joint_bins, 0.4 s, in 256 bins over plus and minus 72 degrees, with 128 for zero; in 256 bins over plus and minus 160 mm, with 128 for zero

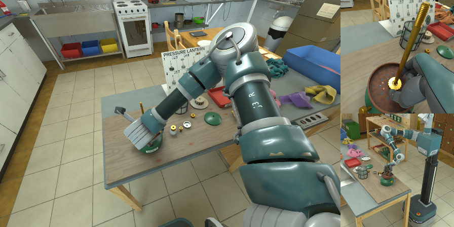R joints 106 22 -130 122 -131 82 -6, 505 -52 121, 35 25 -91, 58 -82 0, 12, tips 14 29 124, 15 65 125, 7 45 63, -10 43 56, -22 42 51. Torso joints 707. Base. Head -20 48. Camera 127 -29 627, 63 -23 -74, -34 -94 0

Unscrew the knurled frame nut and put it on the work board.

119 168 136 127 102 68 41 0 128 122 130 127 134 130 128 128 128 128 128 128 128 128 128 126 128 128 128 128 128
